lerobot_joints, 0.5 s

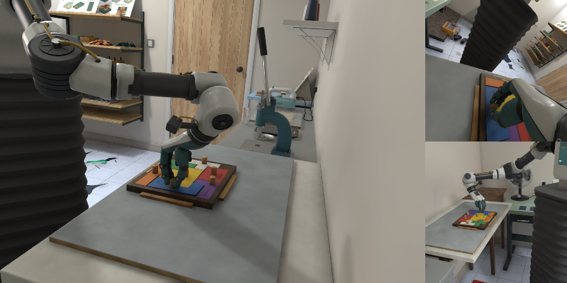R joints 6 58 75 90 -107 -114, 285 -509 892, -4 1 -100, -27 96 2, 9, tips 15 35 124, 24 58 126, 6 59 125, -10 42 59, -22 41 53. Torso joints 431. Base. Camera 11 -1118 1204, 50 81 -30, 86 -50 8
{"j1.pos": 6.1, "j2.pos": 57.5, "j3.pos": 74.6, "j4.pos": 90.3, "j5.pos": -106.6, "j6.pos": -113.6, "grip.pos": 9, "thumb_x.pos": 15.0, "thumb_y.pos": 34.8, "thumb_z.pos": 124.0, "index_x.pos": 23.5, "index_y.pos": 58.3, "index_z.pos": 125.5, "middle_x.pos": 5.8, "middle_y.pos": 59.3, "middle_z.pos": 125.1, "ring_x.pos": -9.6, "ring_y.pos": 41.7, "ring_z.pos": 58.5, "little_x.pos": -21.5, "little_y.pos": 41.0, "little_z.pos": 53.2, "t1.pos": 430.7, "forward.pos": 0.0, "left.pos": 0.0, "turn_left.pos": 0.0}

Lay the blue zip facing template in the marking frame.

{"j1.pos": 6.5, "j2.pos": 56.9, "j3.pos": 73.9, "j4.pos": 89.5, "j5.pos": -106.7, "j6.pos": -114.1, "grip.pos": 20, "thumb_x.pos": 14.9, "thumb_y.pos": 28.8, "thumb_z.pos": 124.3, "index_x.pos": 23.7, "index_y.pos": 63.9, "index_z.pos": 125.8, "middle_x.pos": 5.8, "middle_y.pos": 65.5, "middle_z.pos": 125.3, "ring_x.pos": -9.7, "ring_y.pos": 41.7, "ring_z.pos": 58.5, "little_x.pos": -20.9, "little_y.pos": 40.9, "little_z.pos": 52.5, "t1.pos": 430.7, "forward.pos": 0.2, "left.pos": -0.1, "turn_left.pos": 0.0}
